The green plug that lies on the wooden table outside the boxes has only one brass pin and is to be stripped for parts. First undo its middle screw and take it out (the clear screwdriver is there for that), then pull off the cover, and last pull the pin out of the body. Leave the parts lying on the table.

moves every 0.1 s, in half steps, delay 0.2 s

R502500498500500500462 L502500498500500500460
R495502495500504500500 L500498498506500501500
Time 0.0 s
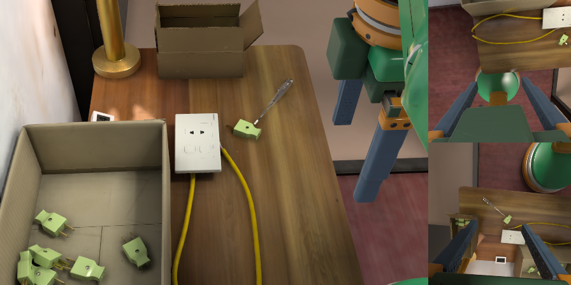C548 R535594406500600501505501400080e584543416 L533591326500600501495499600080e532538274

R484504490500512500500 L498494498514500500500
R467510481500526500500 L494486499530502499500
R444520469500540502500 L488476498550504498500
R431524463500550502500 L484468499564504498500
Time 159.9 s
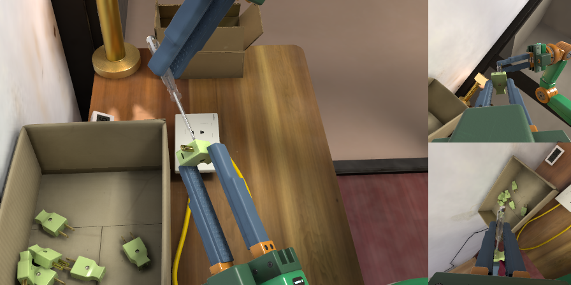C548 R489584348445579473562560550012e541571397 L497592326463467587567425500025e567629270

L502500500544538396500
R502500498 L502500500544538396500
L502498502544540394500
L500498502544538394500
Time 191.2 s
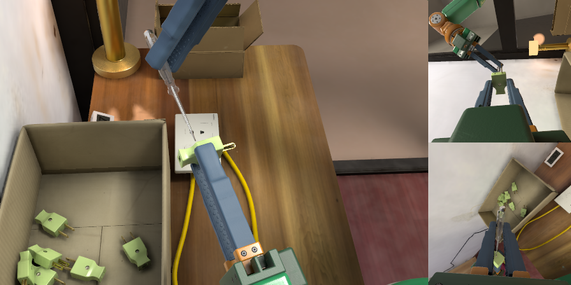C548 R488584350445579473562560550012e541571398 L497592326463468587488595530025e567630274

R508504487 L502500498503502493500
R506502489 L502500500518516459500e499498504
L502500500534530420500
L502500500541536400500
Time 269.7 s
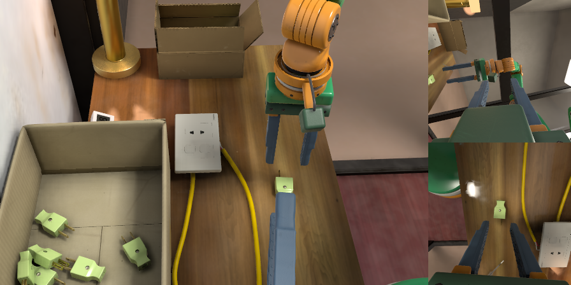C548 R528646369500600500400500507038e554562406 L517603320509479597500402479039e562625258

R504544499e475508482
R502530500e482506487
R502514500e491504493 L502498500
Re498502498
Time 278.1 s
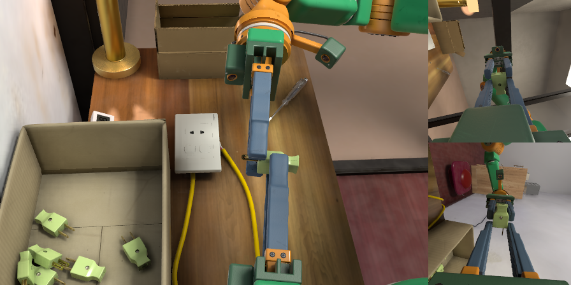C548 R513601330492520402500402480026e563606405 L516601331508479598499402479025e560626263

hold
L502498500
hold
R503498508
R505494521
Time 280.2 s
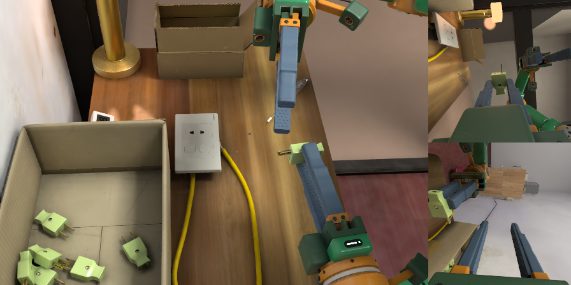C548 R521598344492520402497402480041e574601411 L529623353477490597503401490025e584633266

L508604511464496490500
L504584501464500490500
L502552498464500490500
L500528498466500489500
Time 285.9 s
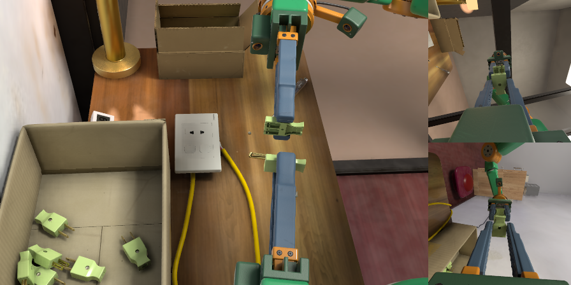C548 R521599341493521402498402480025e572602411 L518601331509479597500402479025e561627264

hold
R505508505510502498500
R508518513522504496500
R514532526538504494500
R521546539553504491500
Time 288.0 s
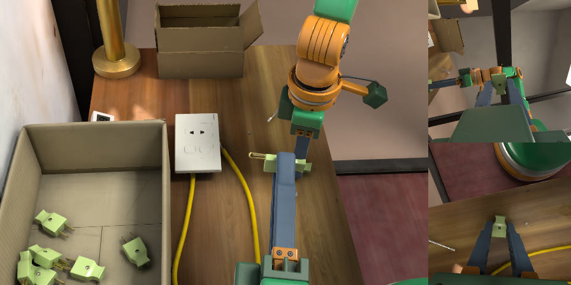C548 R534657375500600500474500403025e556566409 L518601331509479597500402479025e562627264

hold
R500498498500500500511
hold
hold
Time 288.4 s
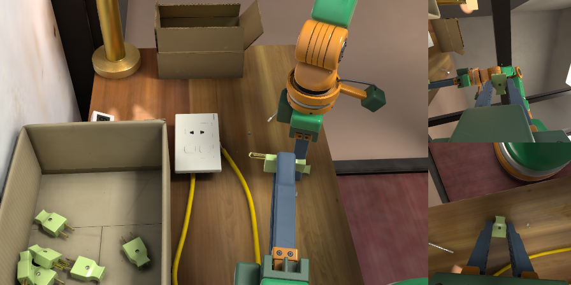C548 R534658375500600500474500403025e555566408 L518601331509479597500402479025e562627264

hold
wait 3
Re495492495
Re490482489
R502496500e490478487
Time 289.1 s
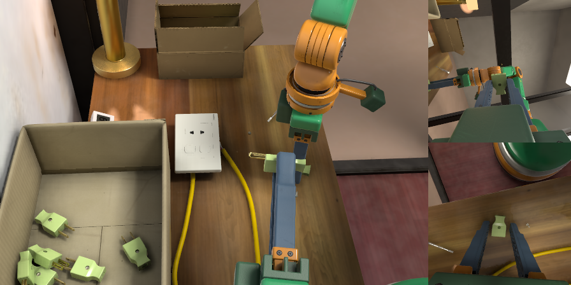C548 R534658375500600500474500403036e555566408 L518601331509479597500402479025e561627264

R502484498e499478492
R500468498e512478500
R500440498
R498416498
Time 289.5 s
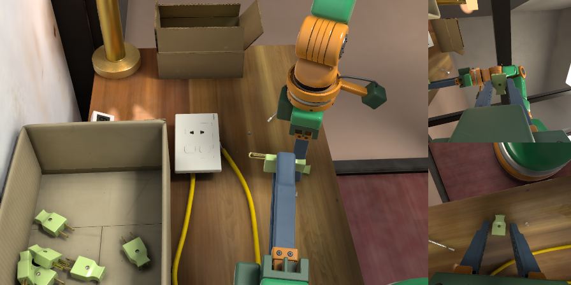C548 R534655375500600500474500403036e554562406 L518601331509479597500402479025e561627264

R497398496498500500500
R494392491490500502500
R485398472470496505500
R476408453449494510500
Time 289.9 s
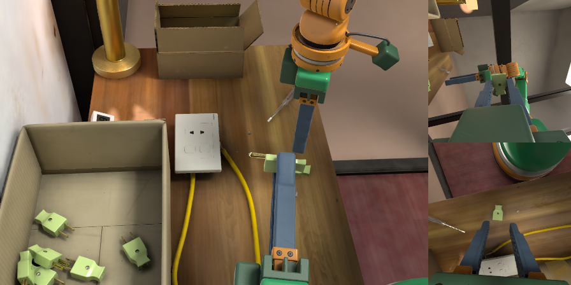C548 R533637375500600499474499403036e563556408 L518601331509479597500402479025e561627264

R470426440437492512500
R465440435429492513500
R465446435427494512500
R465444435427494512500
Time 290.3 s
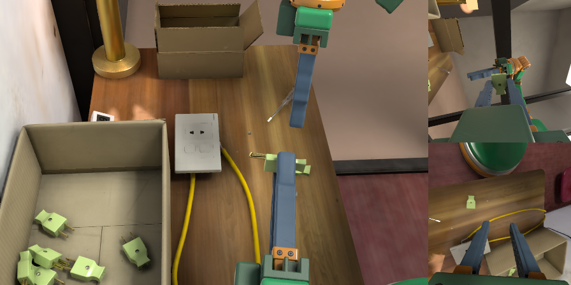C548 R527617363493589455481455413036e574570416 L518601331509479597500402479025e561627264

R465442437427494514500e487590492
R466442441430494515500e481592483
R469446446435494513500
R475452456443496511500
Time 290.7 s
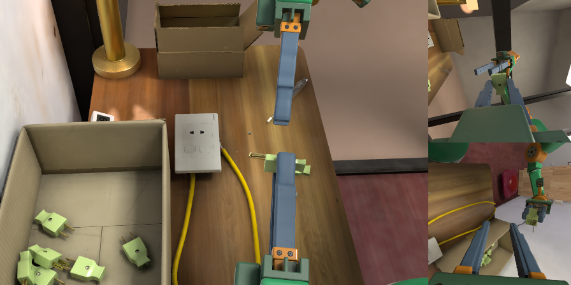C548 R521607350491557419490418443036e573585416 L518601331509479597500402479025e561627264

R483464468459498509500
R491478481475498506500
R496490490
hold
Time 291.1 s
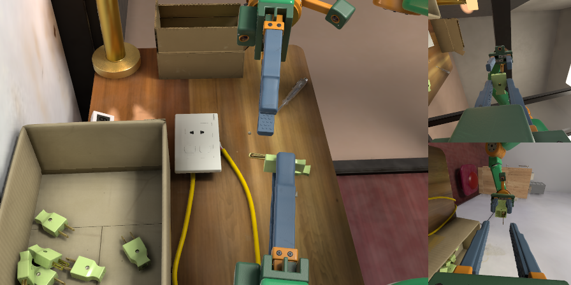C548 R516598342492524403498403477036e569600410 L518601331509479597500402479025e562626264

hold
R502500498500502500479
R498502488
R494504477
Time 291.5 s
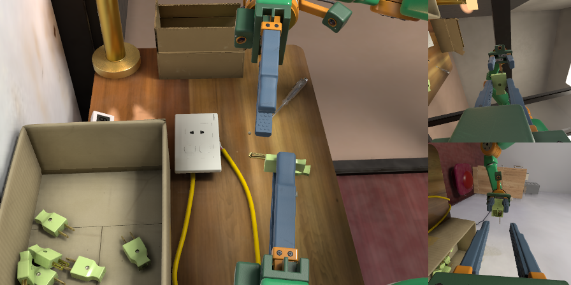C548 R516597341492521402499402480021e568602409 L518601331509479597500402479025e562626264

R490506463500502502500
R491506457500504502500
R494506462
R498504474
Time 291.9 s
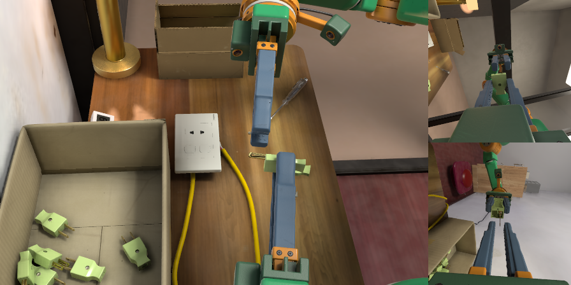C548 R514598336491520403499402480015e566604408 L518601331509479597500402479025e562626264

R500502486
hold
hold
hold
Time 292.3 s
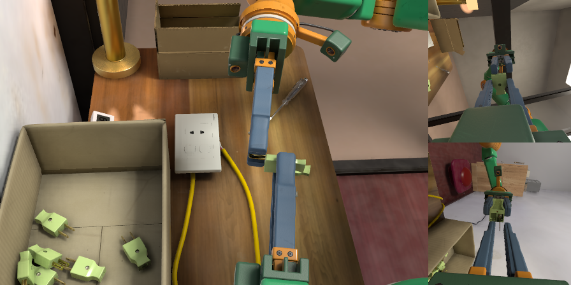C548 R513599331489520403499402480015e564605406 L518601331509479597500402479025e562626264

R500498500500500500485
hold
R500500500
hold
hold
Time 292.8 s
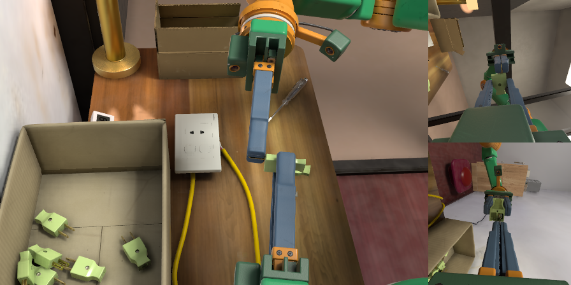C548 R513599331489520403499402480001e564605406 L518600331509479597499402479025e562626264

R502498500
R503498504
R503498508
R502498510
R502496514
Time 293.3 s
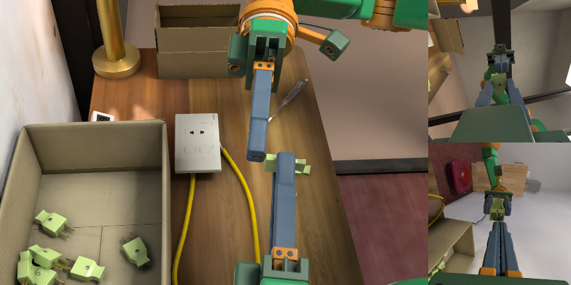C548 R513599332489520403499402480000e564605406 L518601331509479597500402479025e562626264

R504494524
R505492532
R505494532
R504496528
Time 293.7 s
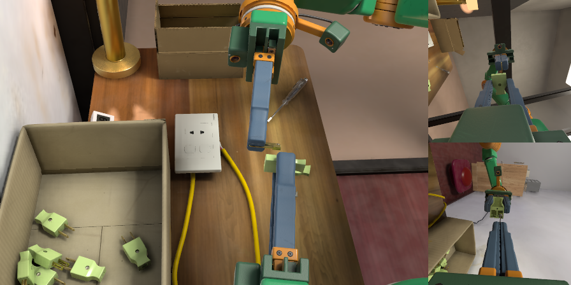C548 R513598335489520403499402480000e565604407 L518601331509479597500402479025e562626264

R504496513
R503498504
hold
hold
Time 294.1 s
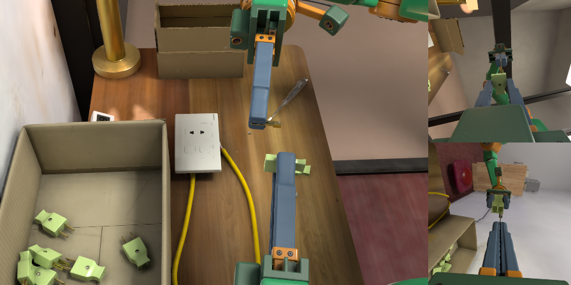C548 R514597341489520403499402480000e567603409 L518601331509479597500402479025e562626264

R505506507508502499500
R511514516515504495500
R518528536531508489500
R523540553544512485500
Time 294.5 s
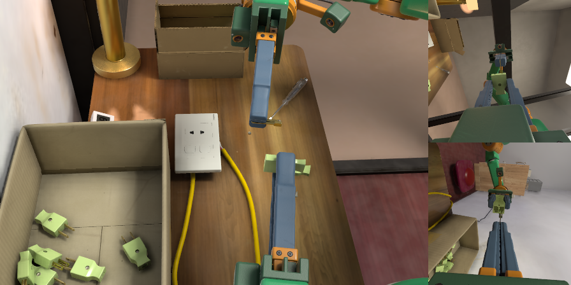C548 R514598342489524404498403476000e568602409 L518601331509479597500402479025e562626264

R531552568556514481500
R536556573559514478500
R537558579563516478500
R538558583565518477500
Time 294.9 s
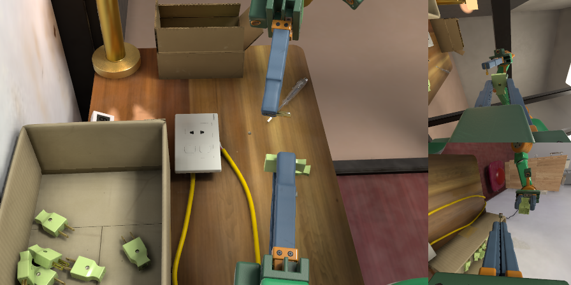C548 R519607355485556419483417446000e575591415 L518601331509479597500402479025e562626264

R540556585565518475500
R540554585565516475500
R540558587567516475500
R540564585563516476500
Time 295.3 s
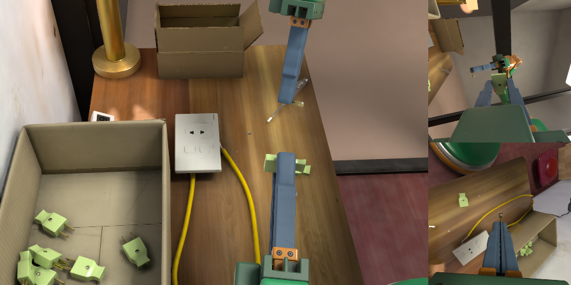C548 R526619373487588455463453420000e577588416 L518601331509479597500402479025e562626264

R534578570552514481500
R526592548537510488500
R516600526521504493500
R508596509
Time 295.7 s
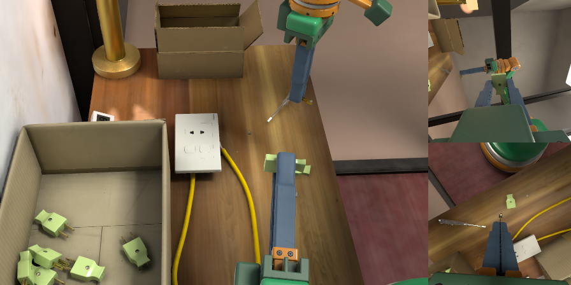C548 R533637390499600497449496414000e578587416 L518601331509479597500402479025e562626264

R504578501
R502558500
R500536498500500502500e484470503
R500522498e480460501
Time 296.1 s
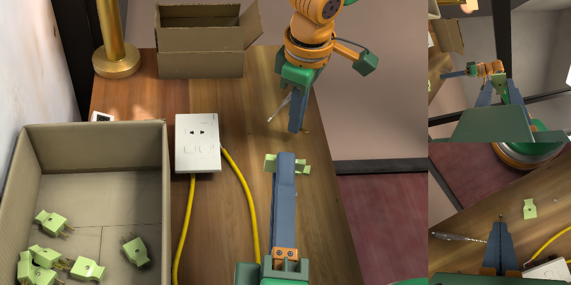C548 R534653391501600500449500414000e578587416 L518601331509479597500402479025e562626264

R500512498e488472500
hold
hold
R502500500
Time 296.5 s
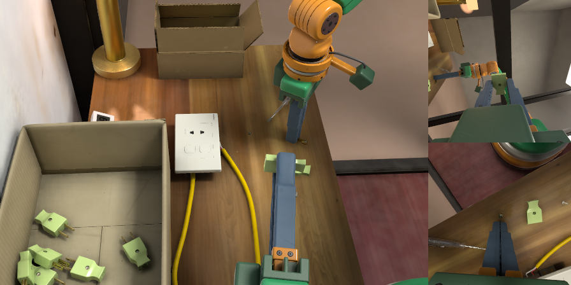C548 R534658391500600500449500414000e574580416 L518601331509479597500402479025e562626264

hold
hold
R502500500500500500530
hold
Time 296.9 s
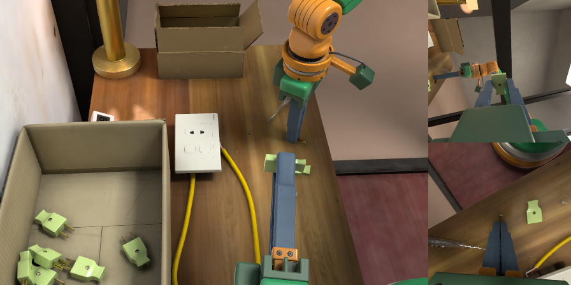C548 R534658391500600500449500414000e575581416 L518601331509479597500402479025e561627264

hold
hold
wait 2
R502496500
R502486498
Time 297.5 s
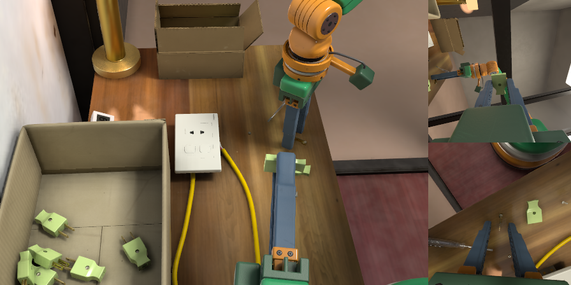C548 R534658391500600500449500414030e574581416 L518601331509479597500402479025e561627264

R500468498
R500440500
R502414500
R499396496496500501500
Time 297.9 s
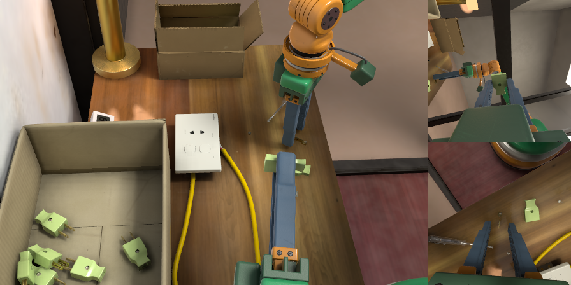C548 R534654391500600500449500414030e577585416 L518601331509479597500402479025e561627264

R494388487490498504500
R485398460473492508500
R475410433454486516500
R468428416438482520500
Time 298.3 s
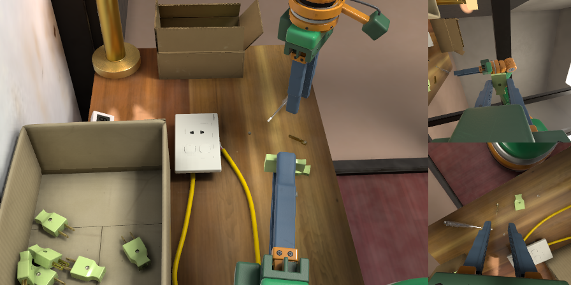C548 R533634390498600497449496414030e577586416 L518601331509479597500402479025e561627264

R467440408431480523500
R467446406429482524500
R465446406429482526500
R465444408429482526500e497522494
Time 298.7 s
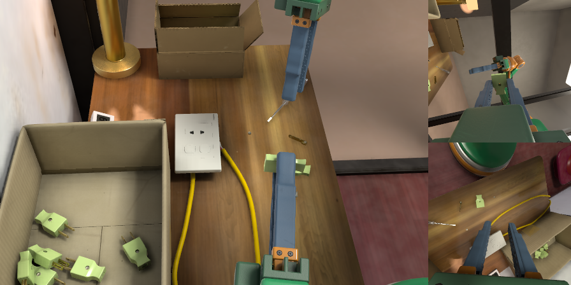C548 R528618374489590457463456418030e577587416 L518601331509479597500402479025e561627264

R468442412429482526500
R471446420433484523500
R472450428441486522500
R479462447456490515500
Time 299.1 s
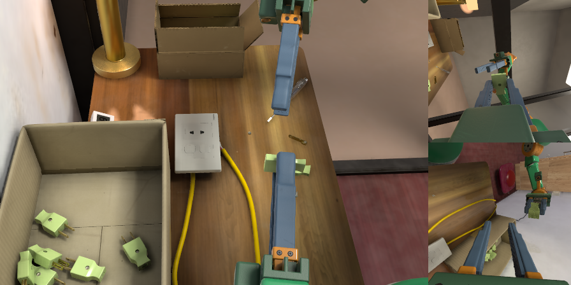C548 R521607354487555417484416447030e576592415 L518601331509479597500402479025e562626264

R489476467471494511500
R495488485
hold
R502498498
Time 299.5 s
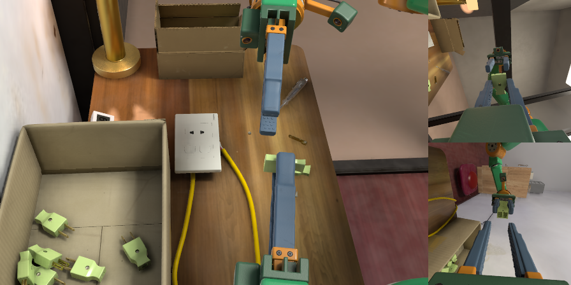C548 R517599343491523403498403477030e570601410 L518601331509479597500402479025e562626264

hold
R501500496500500500510
R500502488
R498504476
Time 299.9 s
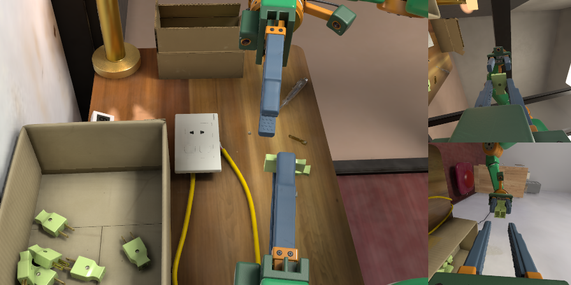C548 R517598342491521403499402479032e570601410 L518601331509479597500402479025e562626264

R496508460500502500500
R496510452
R497508458
R497504472
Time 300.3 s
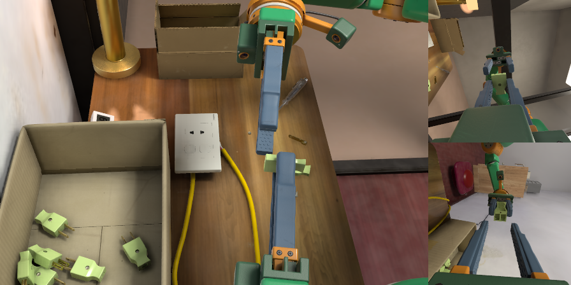C548 R516600336490521403498402479040e568603409 L518601331509479597500402479025e562626264

R500502486500500502500
R501500496
hold
hold
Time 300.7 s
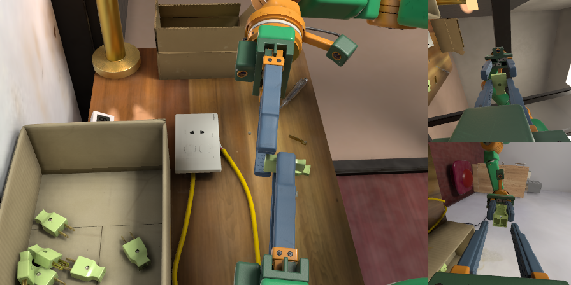C548 R515601331490521403499402479040e566605407 L518601331509479597500402479025e562626264

R502500500500500500460
hold
hold
hold
hold
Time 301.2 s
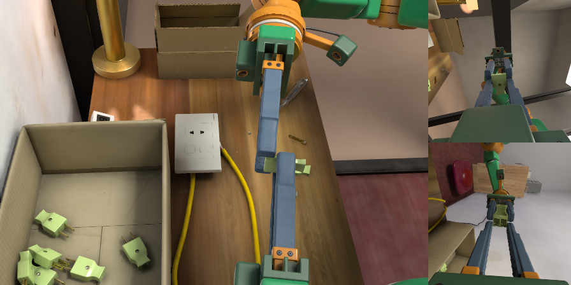C548 R515601331490521403499402479025e566605407 L518601331509479597500402479025e562626264

hold
L502500498500500500515
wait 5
L501500494
L500502486
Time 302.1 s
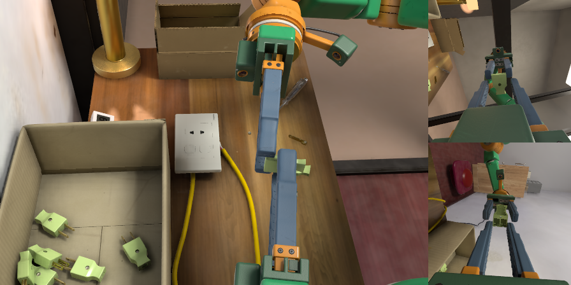C548 R515601331490521403499402479025e566605407 L518601331509479597500402479040e562626264

R503502504504502499500 L499506472
R502508514510504496500 L499510456
R503518532523506492500 L498508452
R505530556539508488500 L498506464
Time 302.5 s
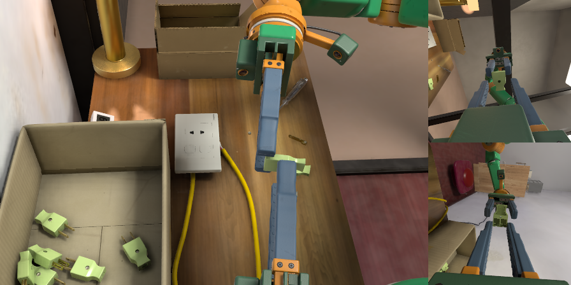C548 R515601332489523403498403477025e567604408 L518602327508479597499402479040e562626263

R506538576552510483500 L499504480
R508546590562512480500
R507548596566514479500 L502500498
R510550602567514479500
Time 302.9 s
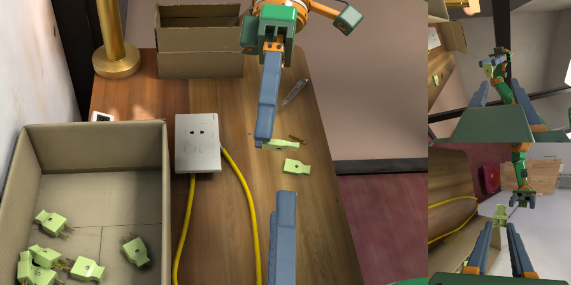C548 R516608345486552416486415450025e569594413 L517603320508479597500402479040e562626259

R511548606569514479500
R511548606569514479500
R511552604567516479500
R512564601566516479500
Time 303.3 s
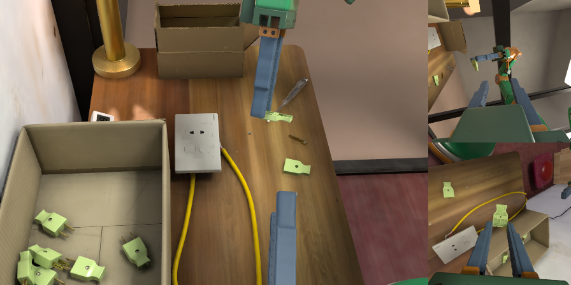C548 R517618367489587452468451419025e568586414 L517603320509479597500402479040e562625259

R512578587556512483500
R510594561540508487500
R508600537525504494500
R505594515512502498500
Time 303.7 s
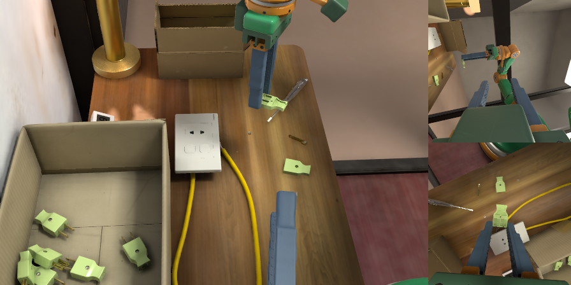C548 R519633387499600492455492411025e563588413 L517603320509479597500402479040e562625259

R503574504
R502552500502500502500
R502528498
hold
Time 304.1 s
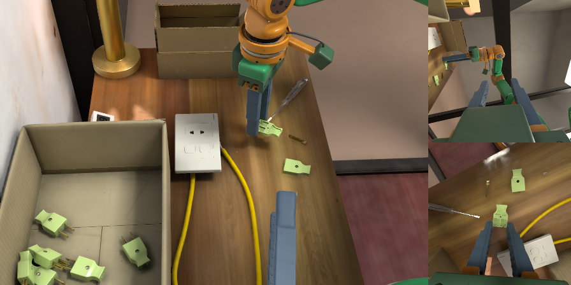C548 R519652391501600500453500411025e565593412 L517603320509479597500402479040e562625259

hold
hold
hold
R501508504
R499516508
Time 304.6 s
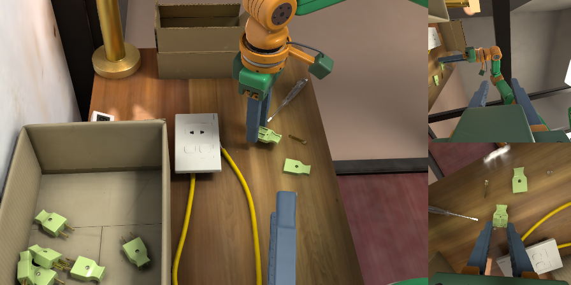C548 R519653390500600500454500411025e565594412 L517603320509479597500402479040e562625259

R499520506
R500518502500500500500
R500512502
hold
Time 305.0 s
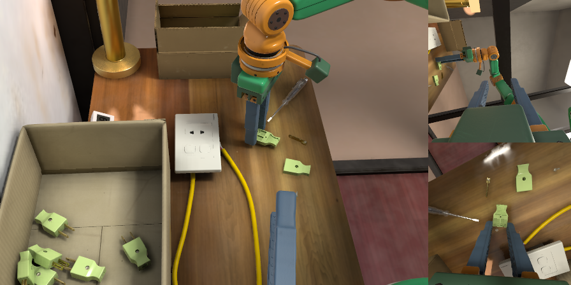C548 R519656392501600500454500411025e565594412 L517603320509479597500402479040e562625259

hold
hold
R500502500500500500510
R500500500500500500509
hold
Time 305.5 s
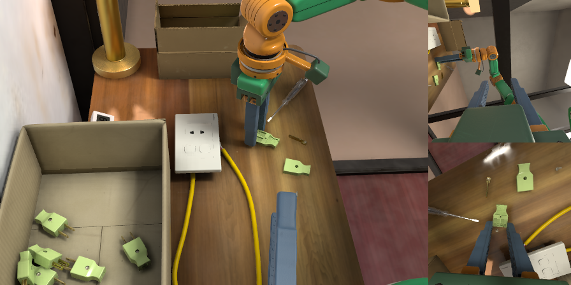C548 R519657392501600500454500411025e565595411 L517603320509479597500402479040e562625259

R502496498
R502488498
R502478498
R506458497
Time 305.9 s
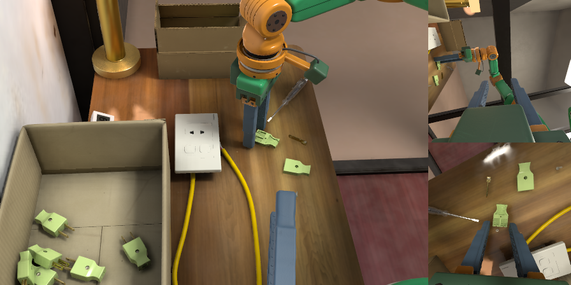C548 R518657392501600500454500411034e565595411 L517603320509479597500402479040e562626259

R511440494
R524424488
R536418482
R538424482498500498500
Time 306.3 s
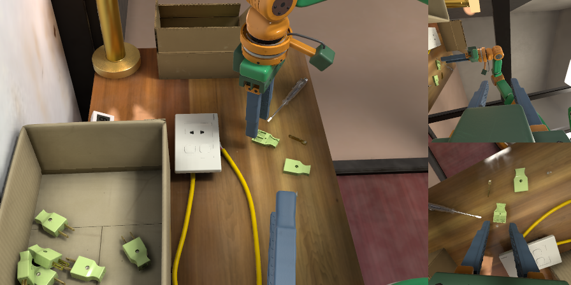C548 R520648391500600500454500411034e566592413 L517603320509479597500402479040e562625259

R534436482
R524456488
R515474493
R508488497
